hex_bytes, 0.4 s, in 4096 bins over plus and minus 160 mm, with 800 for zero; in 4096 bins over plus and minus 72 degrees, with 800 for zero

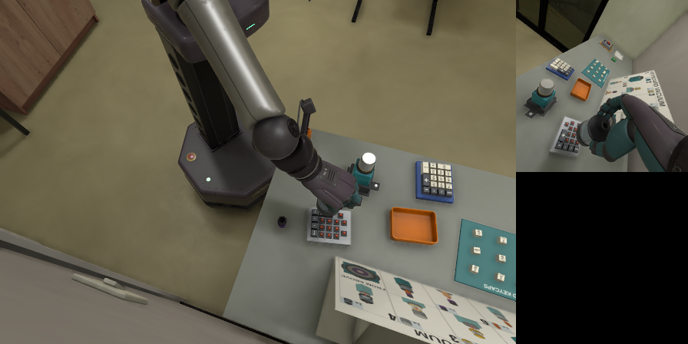R 109 669 268, 1 100 0, 94 -1 -35, 44, tips 15 17 124, 25 77 125, 7 76 125, -10 42 56, -22 42 51. Base. Camera 891, -6 89 44, 100 7 0

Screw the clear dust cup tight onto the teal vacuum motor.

C029E88118087FC680B0B800800800800800800800800800800800800800800800800800800
